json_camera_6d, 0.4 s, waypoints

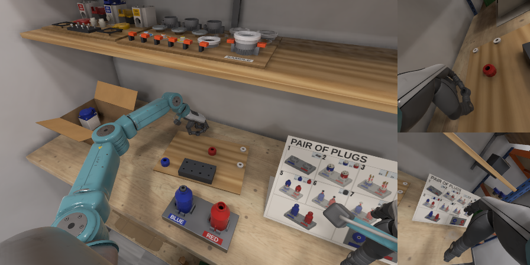R 266 170 303, 1 66 75, 80 -46 39, 96, tips 15 -12 123, 21 106 124, 4 106 125. L -5 6 918, 0 76 65, -95 20 -24, 7, tips 18 -31 106, 18 -62 108, 7 -44 64. Base. Camera 668, 0 -76 -65
{"right": {"position": [0.266, 0.170, 0.303], "rotation": [-0.603, -0.594, 0.533, 0.797, -0.459, 0.392], "gripper": 0.096, "thumb": [0.015, -0.012, 0.123], "index": [0.021, 0.106, 0.124], "middle": [0.004, 0.106, 0.125]}, "left": {"position": [-0.005, 0.006, 0.918], "rotation": [0.310, 0.616, -0.724, -0.951, 0.201, -0.236], "gripper": 0.007, "thumb": [0.018, -0.031, 0.106], "index": [0.018, -0.062, 0.108], "middle": [0.007, -0.044, 0.064]}, "base": [0.000, 0.000, 0.000]}

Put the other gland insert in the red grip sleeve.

{"right": {"position": [0.266, 0.170, 0.304], "rotation": [-0.604, -0.595, 0.530, 0.797, -0.464, 0.386], "gripper": 0.096, "thumb": [0.015, -0.012, 0.123], "index": [0.021, 0.106, 0.124], "middle": [0.004, 0.106, 0.125]}, "left": {"position": [0.015, 0.034, 0.823], "rotation": [0.221, 0.629, -0.745, -0.975, 0.141, -0.170], "gripper": 0.004, "thumb": [0.018, -0.032, 0.104], "index": [0.018, -0.057, 0.106], "middle": [0.007, -0.045, 0.063]}, "base": [0.000, 0.000, 0.000]}
